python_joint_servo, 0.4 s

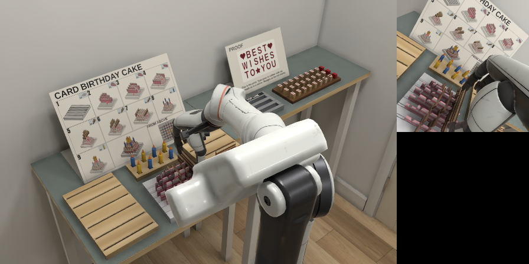R joints 26 -8 121 15 41 -51, 538 -145 133, 0 1 -100, 100 -4 0, 53, tips 21 15 177, 21 115 178, 9 65 89, -14 61 79, -31 59 73. Torso joints 349. Base. Camera -234 387 973, 63 -46 -62, -59 -81 0
arm.servo_j([0.446, -0.147, 2.113, 0.259, 0.719, -0.885])
arm.gripper.move(0.053)
arm.move_thumb(0.021, 0.015, 0.177)
arm.move_index(0.021, 0.115, 0.178)
arm.move_middle(0.009, 0.065, 0.089)
arm.move_ring(-0.014, 0.061, 0.079)
arm.move_little(-0.031, 0.059, 0.073)
torso.move(0.349)
base.move(0.000, 0.000, 0.000)

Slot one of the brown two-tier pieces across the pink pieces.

arm.servo_j([0.445, -0.135, 2.128, 0.283, 0.690, -0.895])
arm.gripper.move(0.038)
arm.move_thumb(0.022, 0.025, 0.176)
arm.move_index(0.022, 0.106, 0.178)
arm.move_ring(-0.015, 0.061, 0.079)
arm.move_little(-0.030, 0.059, 0.073)
